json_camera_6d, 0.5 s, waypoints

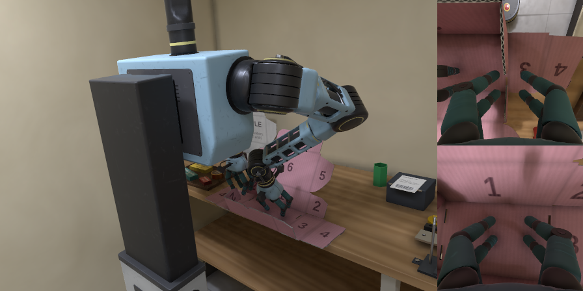R 201 208 1186, 36 70 62, 73 20 -65, 45, tips 19 -31 131, 19 31 131, -19 31 131, -19 -31 131. L 87 157 1279, 20 92 34, -66 -13 74, 32, tips 19 24 131, 19 -24 131, -19 -25 131, -19 24 131. Base. Camera 1410, -10 -95 -31
{"right": {"position": [0.201, 0.208, 1.186], "rotation": [0.579, -0.687, 0.438, 0.731, 0.200, -0.652], "gripper": 0.045, "thumb": [0.019, -0.031, 0.131], "index": [0.019, 0.031, 0.131], "middle": [-0.019, 0.031, 0.131], "ring": [-0.019, -0.031, 0.131]}, "left": {"position": [0.087, 0.157, 1.279], "rotation": [-0.721, 0.376, -0.582, -0.663, -0.130, 0.737], "gripper": 0.032, "thumb": [0.019, 0.024, 0.131], "index": [0.019, -0.024, 0.131], "middle": [-0.019, -0.025, 0.131], "ring": [-0.019, 0.024, 0.131]}, "base": [0.000, 0.000, 0.000]}

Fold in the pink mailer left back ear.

{"right": {"position": [0.206, 0.219, 1.192], "rotation": [0.587, -0.691, 0.422, 0.732, 0.230, -0.641], "gripper": 0.046, "thumb": [0.019, -0.031, 0.131], "index": [0.019, 0.031, 0.132], "middle": [-0.019, 0.039, 0.134], "ring": [-0.019, -0.031, 0.131]}, "left": {"position": [0.095, 0.172, 1.277], "rotation": [-0.694, 0.483, -0.535, -0.671, -0.161, 0.724], "gripper": 0.014, "thumb": [0.019, 0.016, 0.131], "index": [0.019, -0.013, 0.131], "middle": [-0.019, -0.015, 0.131], "ring": [-0.019, 0.014, 0.131]}, "base": [0.000, 0.000, 0.000]}
